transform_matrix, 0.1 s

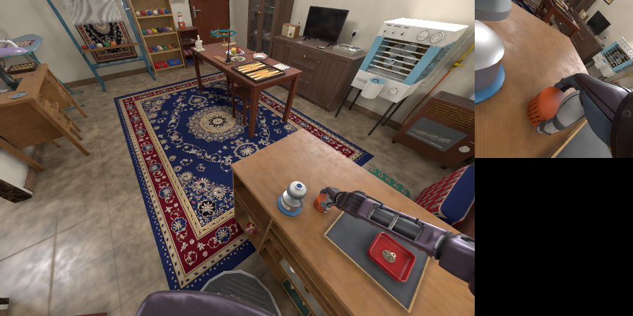R 538 -226 37, 0 0 -100, 99 10 0, 66, tips 13 0 105, 20 78 106, 5 79 105, -8 34 55, -18 33 50. Base. Camera 125 23 669, 63 22 -75, 33 -95 0
matrix: -0.102 0.995 -0.001 0.538 0.995 0.102 -0.002 -0.226 -0.002 -0.001 -1.000 0.037; gripper: 0.066; thumb: 0.013 0.000 0.105; index: 0.020 0.078 0.106; middle: 0.005 0.079 0.105; ring: -0.008 0.034 0.055; little: -0.018 0.033 0.050
base: 0.000 0.000 0.000

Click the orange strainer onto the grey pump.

gripper: 0.063; thumb: 0.012 -0.001 0.105; index: 0.020 0.075 0.106; middle: 0.005 0.077 0.105; little: -0.017 0.033 0.050
